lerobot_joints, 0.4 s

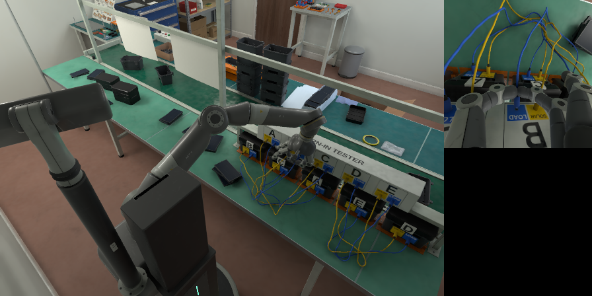R joints 86 58 -52 62 -98 -97 69, -148 -668 944, 15 -6 -99, 98 12 14, 0, tips 0 -13 159, 30 95 177, 0 8 161, -30 107 171. Torso joints 705. Base. Camera -519 213 1868, 51 -53 -68, -74 -67 -3
{"j1.pos": 86.2, "j2.pos": 58.3, "j3.pos": -52.3, "j4.pos": 62.2, "j5.pos": -98.2, "j6.pos": -96.9, "j7.pos": 69.2, "grip.pos": 0, "thumb_x.pos": 0.0, "thumb_y.pos": -12.9, "thumb_z.pos": 158.6, "index_x.pos": 30.3, "index_y.pos": 94.6, "index_z.pos": 176.6, "middle_x.pos": 0.0, "middle_y.pos": 7.5, "middle_z.pos": 161.2, "ring_x.pos": -30.3, "ring_y.pos": 107.5, "ring_z.pos": 170.7, "t1.pos": 704.6, "forward.pos": 0.0, "left.pos": 0.0, "turn_left.pos": 0.0}

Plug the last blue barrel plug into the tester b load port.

{"j1.pos": 88.0, "j2.pos": 60.8, "j3.pos": -51.0, "j4.pos": 56.8, "j5.pos": -98.0, "j6.pos": -99.3, "j7.pos": 73.3, "grip.pos": 0, "thumb_x.pos": 0.0, "thumb_y.pos": -6.6, "thumb_z.pos": 154.4, "index_x.pos": 30.3, "index_y.pos": 94.5, "index_z.pos": 176.7, "middle_x.pos": 0.0, "middle_y.pos": -3.5, "middle_z.pos": 155.0, "ring_x.pos": -30.3, "ring_y.pos": 107.7, "ring_z.pos": 170.6, "t1.pos": 704.6, "forward.pos": 0.0, "left.pos": 0.0, "turn_left.pos": 0.0}
